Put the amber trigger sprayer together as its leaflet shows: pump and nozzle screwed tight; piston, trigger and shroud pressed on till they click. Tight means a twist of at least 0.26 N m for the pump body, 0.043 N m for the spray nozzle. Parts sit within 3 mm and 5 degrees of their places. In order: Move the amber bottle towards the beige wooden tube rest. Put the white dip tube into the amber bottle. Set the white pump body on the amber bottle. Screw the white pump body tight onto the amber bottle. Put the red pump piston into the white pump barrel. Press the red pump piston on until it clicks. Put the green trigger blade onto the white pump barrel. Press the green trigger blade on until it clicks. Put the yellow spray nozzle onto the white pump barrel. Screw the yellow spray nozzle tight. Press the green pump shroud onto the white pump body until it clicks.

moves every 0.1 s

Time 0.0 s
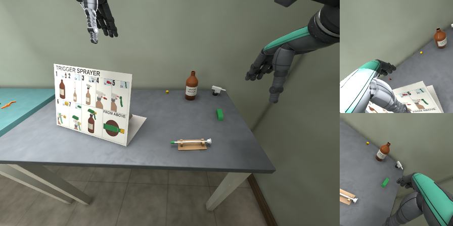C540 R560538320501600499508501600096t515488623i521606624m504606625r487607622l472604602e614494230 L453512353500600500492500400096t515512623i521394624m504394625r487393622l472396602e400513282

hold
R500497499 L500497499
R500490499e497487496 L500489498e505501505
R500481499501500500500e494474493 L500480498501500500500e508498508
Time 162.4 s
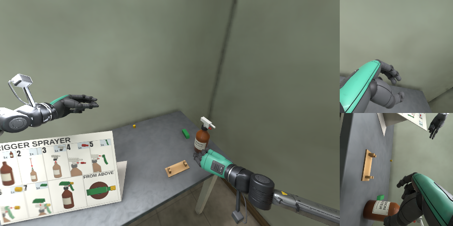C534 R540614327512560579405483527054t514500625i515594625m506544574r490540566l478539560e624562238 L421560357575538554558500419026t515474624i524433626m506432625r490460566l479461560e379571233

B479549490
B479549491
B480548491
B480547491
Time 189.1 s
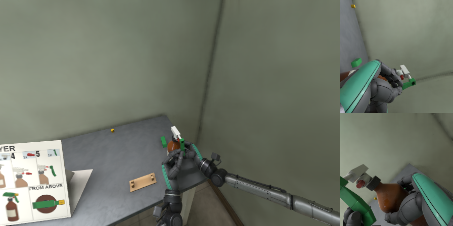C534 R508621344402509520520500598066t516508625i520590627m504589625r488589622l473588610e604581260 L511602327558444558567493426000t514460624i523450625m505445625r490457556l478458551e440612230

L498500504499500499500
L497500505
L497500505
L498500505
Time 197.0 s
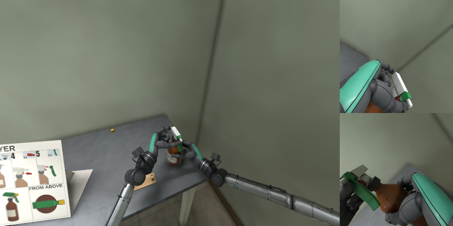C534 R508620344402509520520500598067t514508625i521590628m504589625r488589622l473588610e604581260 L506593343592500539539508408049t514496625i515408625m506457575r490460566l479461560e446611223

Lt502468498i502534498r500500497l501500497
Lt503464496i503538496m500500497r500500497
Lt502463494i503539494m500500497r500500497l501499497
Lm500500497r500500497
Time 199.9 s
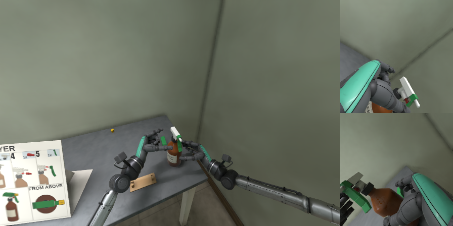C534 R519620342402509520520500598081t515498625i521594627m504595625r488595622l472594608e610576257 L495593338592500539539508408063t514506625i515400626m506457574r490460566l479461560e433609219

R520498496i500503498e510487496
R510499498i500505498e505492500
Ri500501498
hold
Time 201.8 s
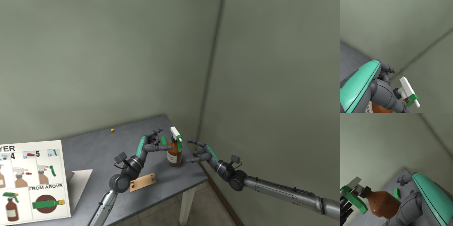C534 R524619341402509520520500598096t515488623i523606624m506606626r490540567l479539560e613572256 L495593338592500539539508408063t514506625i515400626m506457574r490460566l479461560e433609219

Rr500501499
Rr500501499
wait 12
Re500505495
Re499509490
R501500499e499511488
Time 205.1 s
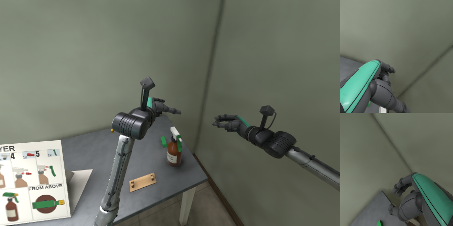C534 R555583352421536549555509583025t515528624i523567625m506569625r490540565l479540559e620571234 L500560350575538554558500419063t514506625i515400626m506457574r490460566l479461560e453608256

R526463486502510496500e515470482
R525464486502509496500i500503500e515464483
R522467487502507496500
R517473489502505497500
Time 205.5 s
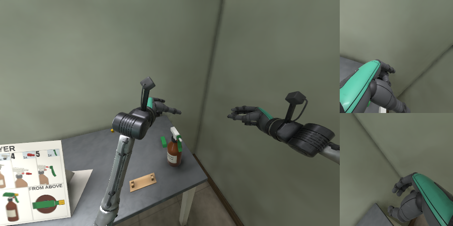C534 R567568347430538561567503574032t515523625i523570625m506570626r490540566l478539559e626558227 L501560350575538554558500419063t514506625i515400626m506457574r490460566l479461560e453608256

R512480491501504498500
R508486494501503498500
R505491497
R502496499
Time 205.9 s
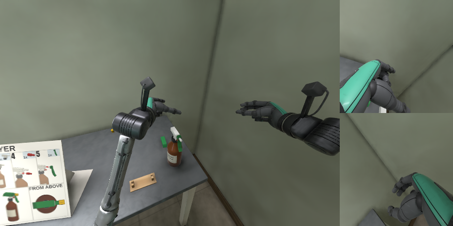C534 R571562345434539564570500571032t515523625i523570625m506570626r490540566l478539559e627555223 L501560350575538554558500419063t514506625i515400626m506457574r490460566l479461560e453608256

hold
hold
hold
B501501503
B502504511
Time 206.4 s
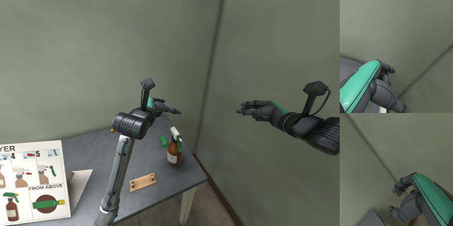C534 R571562345434539564570500572032t515523625i523570625m506570626r490540566l478539559e627556223 L500560350575538554558500419063t514506625i515400626m506457574r490460566l479461560e453608256

B503509522
B504514533
B505519543
B506523553
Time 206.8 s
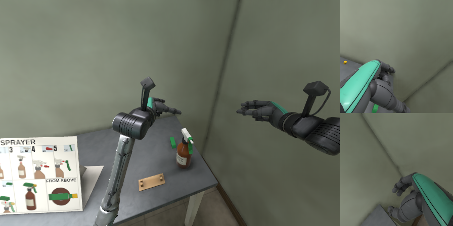C534 R571562345434539564570500572032t515523625i523570625m506570626r490540566l478539559e626556223 L500560350575538554558500419063t514506625i515400626m506457574r490460566l479461560e452608256

B507526562
B508529570
B508532576
B508534580
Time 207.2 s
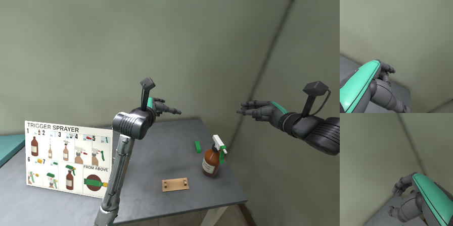C534 R571562345434539564570500572032t515523625i523570625m506570626r490540566l478539559e626555223 L500560350575538554558500419063t514506625i515400626m506457574r490460566l479461560e452608256

B509535583
B509536584
B509536584
B509535582
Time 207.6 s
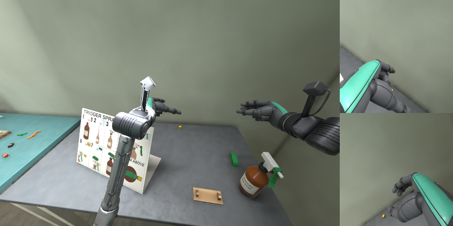C534 R571562344434539564570500572032t515523625i523570625m506570626r490540566l478539559e627555223 L500560350575538554558500419063t514506625i515400626m506457574r490460566l479461560e453608255

B509533579
B508531574
B507529567
B506525559
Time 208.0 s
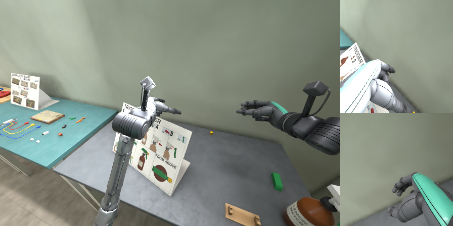C534 R571562344434539564570500572032t515523625i523570625m506570626r490540566l478539559e627555223 L501560350575538554558500419063t514506625i515400626m506457574r490460566l479461560e453608255

B506521550
B505516540
B504512529
B502507517
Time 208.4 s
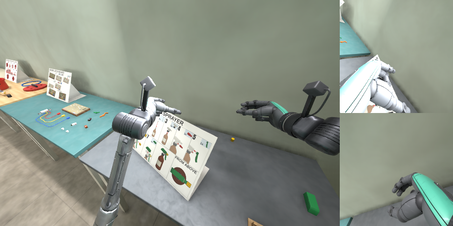C534 R571562344434540564570500572032t515523625i523570625m506570626r490540566l478539559e627555223 L501560350575538554558500419063t514506625i515400626m506457574r490460566l479461560e453608255

hold
hold
hold
hold
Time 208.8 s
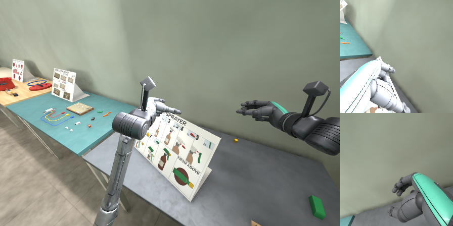C534 R571562345434539564570500572032t515523625i523570625m506570626r490540566l478539559e627555223 L500560350575538554558500419063t514506625i515400626m506457574r490460566l479461560e453608256

hold
hold
Re498509500
Re494522500
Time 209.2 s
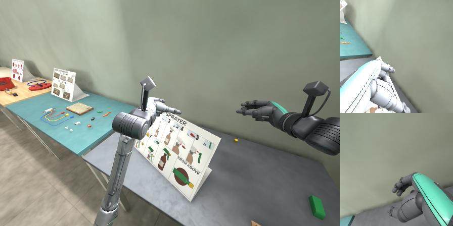C534 R571562345434539564570500572032t515523625i523570625m506570626r490540566l478539559e627557223 L501560350575538554558500419063t514506625i515400626m506457574r490460566l479461560e453608255

Re490532501
Re487535502
R500501500e484537503
Re482537504
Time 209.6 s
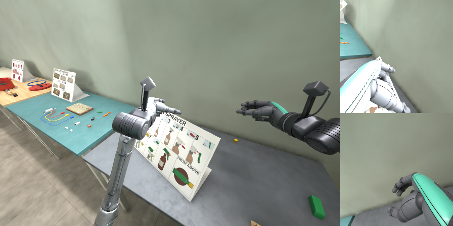C534 R571562345434539564570500572032t515523625i523570625m506570626r490540566l478539559e621570224 L501560350575538554558500419063t514506625i515400626m506457574r490460566l479461560e453608256

Re479536505
R501499500499500499500e480531507
R508498503496500497500e493510510
R516497508492500494500
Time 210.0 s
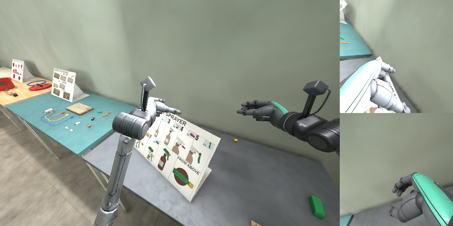C534 R572562345435542563570501572032t515523625i523570625m506570626r490540566l478539559e615581227 L501560350575538554558500419063t514506625i515400626m506457574r490460566l479461560e453608256

R527494515487499489500
R534493519483498484500
R537496522481498481500e510467537
R533502524480497481500e495487547
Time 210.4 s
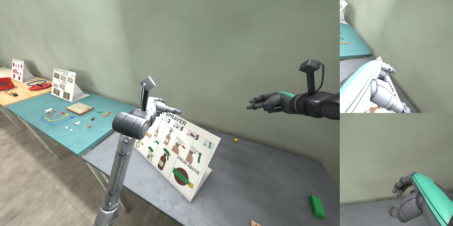C534 R585561352445567550569502572032t515523625i523570625m506571626r490540566l478539559e622566237 L500560350575538554558500419063t514506625i515400626m506457574r490460566l479461560e453608256

R524513527479495480500e486495553
R518522530479493478500
R512536531481492478500
R509547531483491478500
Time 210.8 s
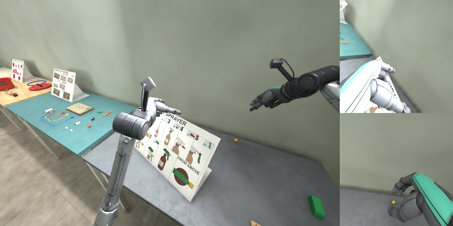C534 R595571362465591522563506578032t515523625i523570625m506571626r490540566l478539559e616564258 L501560350575538554558500419063t514506625i515400626m506457574r490460566l479461560e453608255

R508557529487492480500
R509560527491492482500
R510564523494493485500
R511564521496495488500
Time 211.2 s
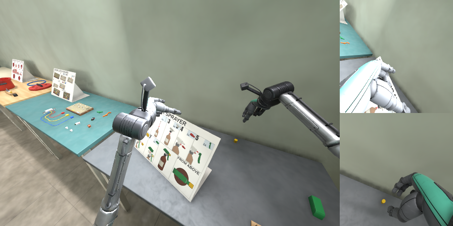C534 R600595372487599503554505584032t515523625i523571625m506571626r490540566l478539559e608567268 L501560350575538554558500419063t514506625i515400626m506457574r490460566l479461560e453608255

R513563518498496490500
R513560515499496491500
R511553511500497493500
R507544508501498495500
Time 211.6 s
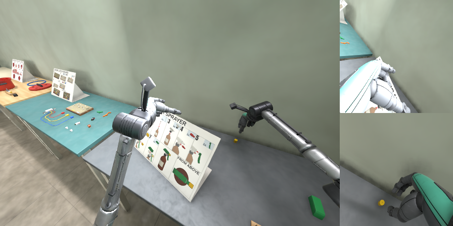C534 R606619378499600498549502587032t515523625i523571625m506571626r490540566l478539559e601571272 L501560350575538554558500419063t514506625i515400626m506457574r490460566l479461560e453608255

R504532505
R501523502
R500513500
R499505500
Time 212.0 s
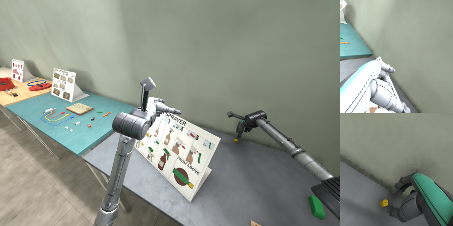C534 R607629379501600499549500587032t515523625i523570625m506571626r490540566l478539559e598574273 L501560350575538554558500419063t514506625i515400626m506457574r490460566l479461560e453608255

hold
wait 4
R499500500
hold
hold
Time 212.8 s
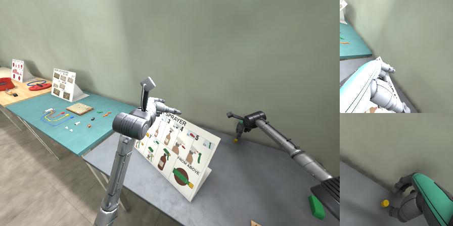C534 R607630379501600500549500587032t515523625i523571625m506571626r490540566l478539559e598574273 L501560350575538554558500419063t514506625i515400626m506457574r490460566l479461560e453608255

R500499500
hold
R500502500
R500507500
R500514500
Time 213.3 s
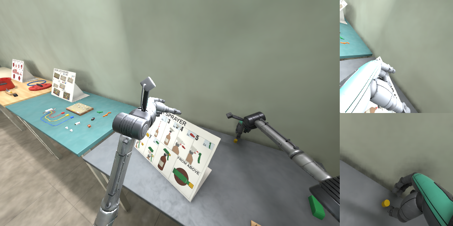C534 R607631380501600500549500587032t515523625i523570625m506571626r490540566l478539559e597575273 L501560350575538554558500419063t514506625i515400626m506457574r490460566l479461560e453608255

R500519499
R500521499e496503502
R500520499e496502502
R500516500e496502503
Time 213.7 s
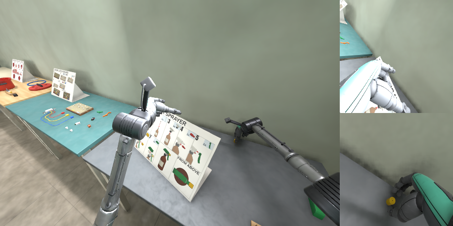C534 R607639379501600500549500587032t515523625i523571625m506571626r490540566l478539559e595576274 L501560350575538554558500419063t514506625i515400626m506457574r490460566l479461560e453608255

R500512500
R500507500
R500503500
hold
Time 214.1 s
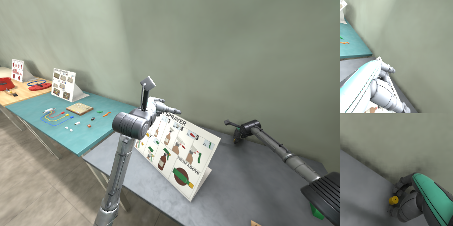C534 R607642379501600500549500587032t515523625i523571625m506571626r490540566l478539559e594576275 L501560350575538554558500419063t514506625i515400626m506457574r490460566l479461560e453608256

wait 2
Rt500506500i500496500m500495500
hold
Rt500506500i500496500m500494500
Rt500505500i500495500m501494500
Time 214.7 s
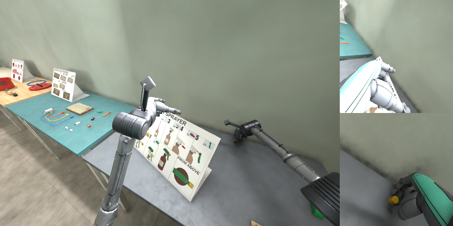C534 R607642379501600500549500587022t515529625i523567625m506565626r490540566l478539559e594576274 L501560350575538554558500419063t514506625i515400626m506457574r490460566l479461560e453608256

Rt500504500m501494500
Rt499505500i500495500m500494500
Rt499500499i500495500m500499499
Ri500495500
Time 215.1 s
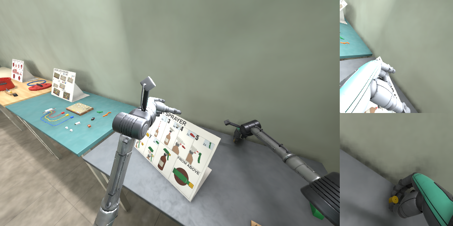C534 R607642379501600500549500587014t515532625i523561625m506561626r490540566l478539559e594576275 L501560350575538554558500419063t514506625i515400626m506457574r490460566l479461560e453608256

Ri500495500m500500499
Rt500501500i500499500
Rt501507499i500499499m500497499
Rt501509498i499498499m500496499r500500497l501501498
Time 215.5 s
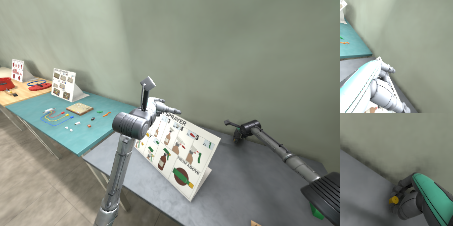C534 R607642379501600500549500587014t515531624i524558626m507561625r490540566l478539559e594576275 L501560350575538554558500419063t514506625i515400626m506457574r490460566l479461560e453608256

Rt501507498
Rt501507498i499496498r500500497l501500497
Rt501508498m499495498r500500497l500500498
Rl500500498
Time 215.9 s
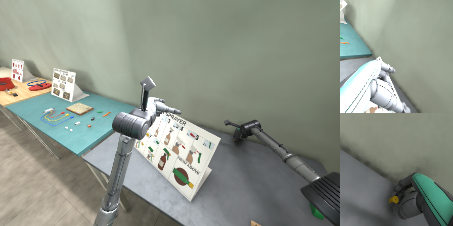C534 R607642379501600500549500587012t515532624i523558625m506560625r490540562l479539556e594576274 L501560350575538554558500419063t514506625i515400626m506457574r490460566l479461560e453608256

Rr500500497l501501498
R500495499t500508498l501501498
R500485499r500501497l500501498
R502472498499502499500
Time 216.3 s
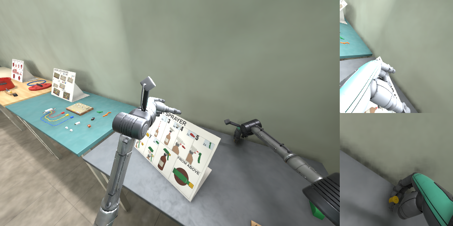C534 R607640379501600500549500587012t516532624i523558625m506560625r490540559l479540553e595576274 L501560350575538554558500419063t514506625i515400626m506457574r490460566l479461560e453608255

R506458495498504498500r500501498l500500498
R510448491497507497500
R514442488497511495500t500510497i499495499m500495498r500501499l500501499
R516439485498513495500t500511497l500501499
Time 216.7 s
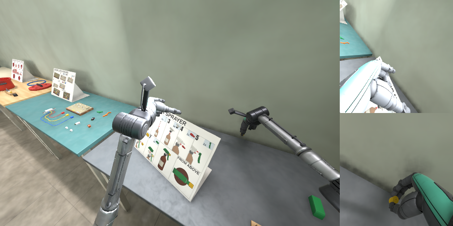C534 R610620376506600497557500582011t516533624i523558625m506560625r490541557l478541552e601571272 L501560350575538554558500419063t514506625i515400626m506457574r490460566l479461560e453608256

R517438484501513495500m500494497r499501499
R516438484505512496500t500512496i499494498r499501499e519483490
R514438484509510496500r500501499e521484486
R510437484514508498500e522486480
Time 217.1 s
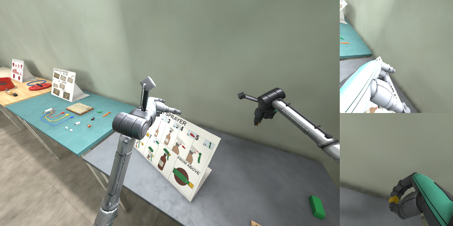C534 R617595370512599503570490571011t515533624i523558625m506560625r490542556l478542551e609565268 L501560350575538554558500419063t514506625i515400626m506457574r490460566l479461560e453608255

R506437483519505501500
R501438483524502504500
R494444483526499507500
R487451484526496510500
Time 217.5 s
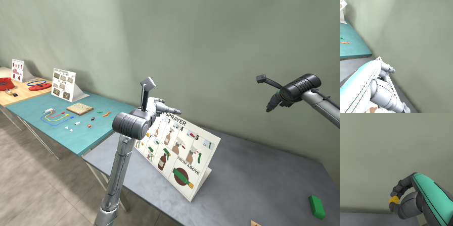C534 R617571365508594533573472562011t515533624i523558625m506560625r490543556l478542551e618561256 L501560350575538554558500418063t514506625i515400626m506457574r490460566l479461560e453608255

R480460485525493513500
R473469485524492516500e518486459
R466478484521491519500
R461487483518490521500
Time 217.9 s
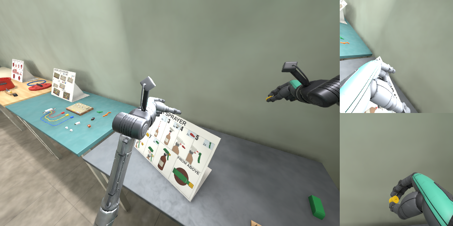C534 R606557359485577562574467559011t515533624i523558625m506560625r490543556l478542551e625556240 L500560350575538554558500418063t514506625i515400626m506457574r490460566l479461560e453608256

R456495481515489523500t499511497
R452503480511489524500e508470469
R448511480506489525500e502496480
R451515481503491524500
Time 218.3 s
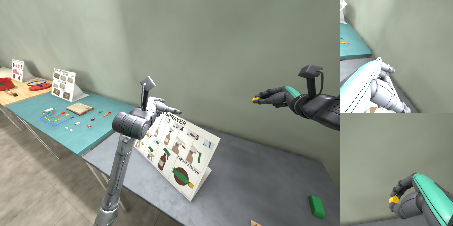C534 R585557352454556568573481565011t514533624i523558625m506560625r490543556l478542551e628549228 L501560350575538554558500419063t514506625i515400626m506457574r490460566l479461560e453608256

R460515483501493521500
R470512487500494516500t500510497i499496499m500495498
R478510490500496512500t500509498
R486506493500497508500t500508498i500497499
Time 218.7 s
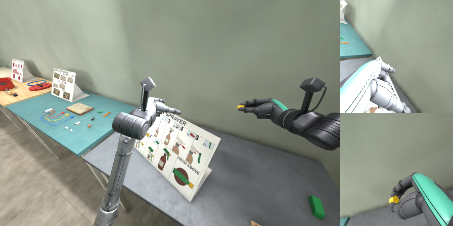C534 R571561346436542565571498571011t514533624i523558625m506560625r490543556l478542551e625562225 L501560350575538554558500419063t514506625i515400626m506457574r490460566l479461560e453608255

R493503497
hold
hold
hold
B500499499
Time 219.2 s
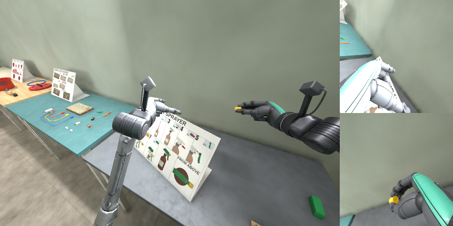C534 R569562345434540564570500572011t514532624i524558625m506560625r490543556l478542551e624564224 L501560350575538554558500419063t514506625i515400626m506457574r490460566l479461560e453608255

B499497493
B497493482
B495489470
B493485460
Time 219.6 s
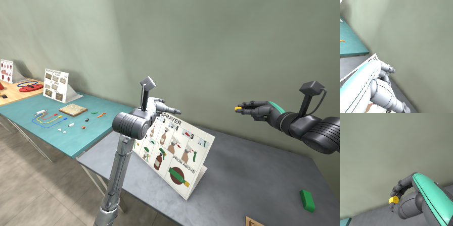C534 R569562345434540564570500572011t514532624i524558625m506560625r490543556l478542551e625564224 L501560350575538554558500419063t514506625i515400626m506457574r490460566l479461560e454608255

B491481450
B490477440
B489474432
B487472426
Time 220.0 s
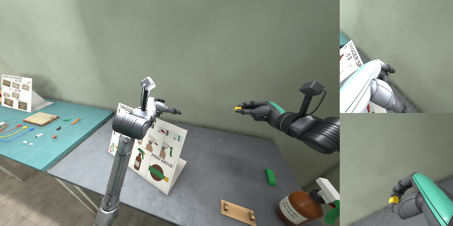C534 R569562345434540564570500572011t514532624i524558625m506560625r490543556l478542551e625564224 L501560350575538554558500419063t514506625i515400626m506457574r490460566l479461560e453608255

B486470422
B485469418
B485469416
B484469415
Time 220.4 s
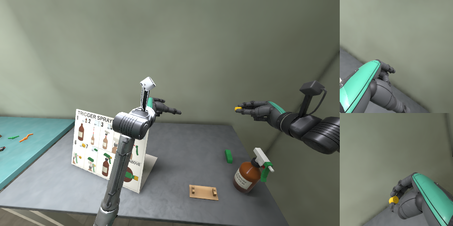C534 R569562345434540564569500572011t514532624i524558625m506560625r490543556l478542551e624564224 L500560350575538554558500419063t514506625i515400626m506457574r490460566l479461560e452608255

Rt501509498m500496499 B485469417
B486469420
B487471425
B487474431
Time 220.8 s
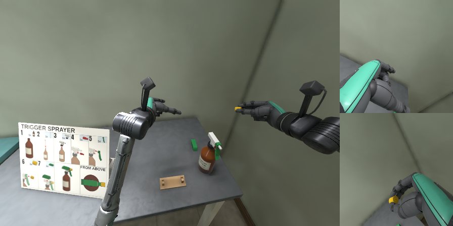C534 R569562345434540564569500572011t515533624i524558625m506561626r490543556l478542551e624564224 L500560350575538554558500419063t514506625i515400626m506457574r490460566l479461560e452608255

B489477438
B491480446
B493483456
B494487467
